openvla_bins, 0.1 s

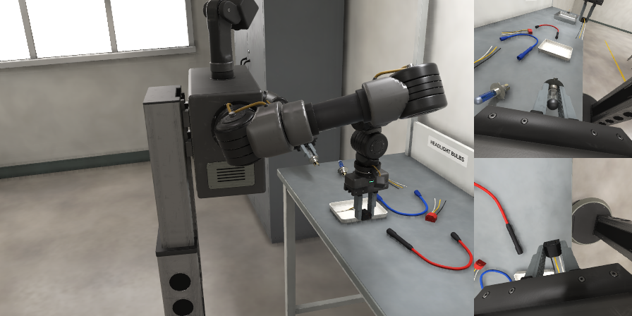R 355 153 1294, 4 93 37, -94 16 -30, 30. L 291 -3 1800, 34 71 -62, -93 18 -31, 18. Base. Camera 763, -5 -93 -37

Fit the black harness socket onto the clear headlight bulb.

130 123 134 130 150 139 0 131 127 118 126 125 126 0 128 128 128
